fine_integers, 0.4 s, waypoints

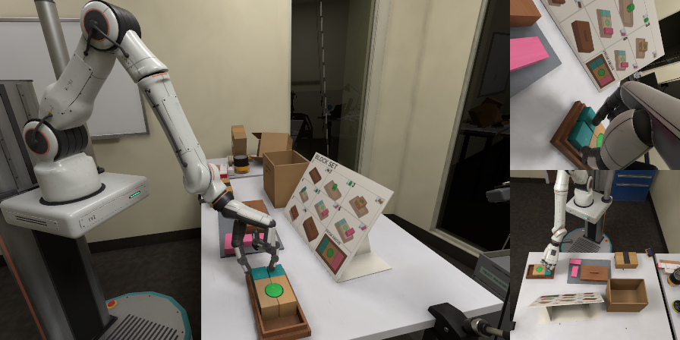R 647 49 813, 24 -40 -89, 86 51 0, 28, tips 22 33 176, 22 101 178, 9 64 89, -15 61 80, -31 59 73. Camera 836 -483 1295, -32 89 -34, 94 33 -4
64686,4899,81276,13358,23543,-3275,2843,2166,3277,17629,2160,10102,17785,932,6396,8932,-1470,6068,7994,-3119,5937,7252

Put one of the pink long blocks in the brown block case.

64686,4900,81676,13359,23546,-3278,3363,2158,2580,17627,2159,10643,17786,833,6164,10402,-1448,5742,9116,-3055,5545,8261
